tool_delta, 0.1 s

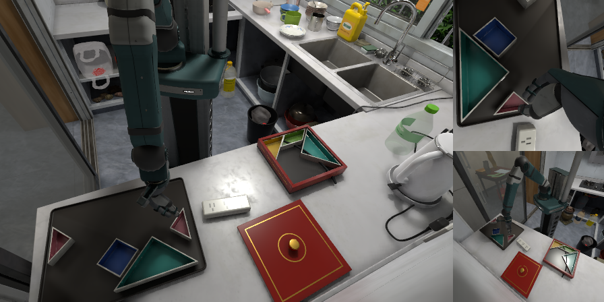R -127 645 308, 54 80 -26, -72 60 34, 17, tips 15 31 124, 21 62 125, 4 63 125. Base. Camera 1494, 4 76 65, 100 -5 0

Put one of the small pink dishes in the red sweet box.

R499505508500500500499t500500500i500500500m500500500 B500500500
